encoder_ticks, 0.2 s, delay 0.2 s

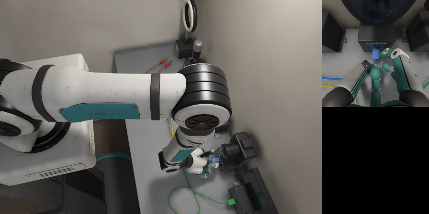R joints 14 81 110 -13 -58 141, 549 -77 45, 73 0 -68, -55 -58 -59, 27, tips 0 17 125, 28 -8 147, 15 22 145, 13 -17 91, -24 -7 145. Torso joints 956. Base. Camera 291 -268 936, 11 49 -87, 97 -23 0
2212,2966,3305,1903,1389,3654,27,0,17,125,28,-8,147,15,22,145,13,-17,91,-24,-7,145,956,0,0,2048

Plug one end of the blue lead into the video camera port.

2211,2972,3300,1904,1389,3654,27,0,19,121,26,-7,147,15,20,146,13,-17,93,-23,-8,146,956,0,0,2048
